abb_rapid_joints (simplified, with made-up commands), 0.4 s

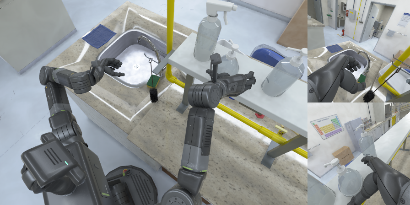R joints 120 3 -84 49 -111 63 -71, 670 65 499, 48 67 -56, 81 -58 0, 96, tips 15 -27 115, 21 120 115, 4 120 117, -13 120 113, -28 115 95. L joints -1 91 47 143 64 -107 134, 345 399 357, 77 -12 -62, -18 -98 -2, 46, tips 15 -16 125, 21 -78 126, 3 -77 125, -12 -78 122, -28 -80 109. Torso joints 338. Camera 256 -204 1063, 18 45 -87, 89 -46 -5
T_ROB_R: MoveAbsJ [119.6,2.9,-83.9,49.2,-111.5,63.0,-71.3], v10, fine, tool0;
T_ROB_R: g_MoveTo 96.0;
T_ROB_R: Set_thumb [14.6,-26.9,114.9];
T_ROB_R: Set_index [21.0,119.9,114.8];
T_ROB_R: Set_middle [4.1,120.3,116.5];
T_ROB_R: Set_ring [-12.7,119.8,113.0];
T_ROB_R: Set_little [-28.0,114.7,94.6];
T_ROB_L: MoveAbsJ [-0.9,90.6,47.2,143.1,63.8,-107.3,133.9], v10, fine, tool0;
T_ROB_L: g_MoveTo 46.3;
T_ROB_L: Set_thumb [14.7,-16.2,124.6];
T_ROB_L: Set_index [21.0,-77.6,125.5];
T_ROB_L: Set_middle [3.4,-77.3,125.1];
T_ROB_L: Set_ring [-12.3,-78.5,121.5];
T_ROB_L: Set_little [-27.9,-79.7,109.4];
Set_torso [338.0];

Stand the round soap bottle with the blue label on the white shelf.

T_ROB_R: MoveAbsJ [124.0,12.2,-81.5,59.0,-108.2,68.8,-72.5], v200, fine, tool0;
T_ROB_R: Set_thumb [15.6,-26.9,114.9];
T_ROB_R: Set_index [21.4,119.9,114.6];
T_ROB_R: Set_middle [4.4,120.5,116.4];
T_ROB_R: Set_ring [-12.6,120.5,112.4];
T_ROB_R: Set_little [-28.6,117.4,92.4];
T_ROB_L: MoveAbsJ [-0.9,90.4,47.2,143.1,63.7,-107.3,133.7], v10, fine, tool0;
T_ROB_L: g_MoveTo 46.8;
T_ROB_L: Set_index [21.0,-77.7,125.5];
T_ROB_L: Set_middle [3.5,-77.3,125.1];
T_ROB_L: Set_little [-27.8,-79.9,109.4];
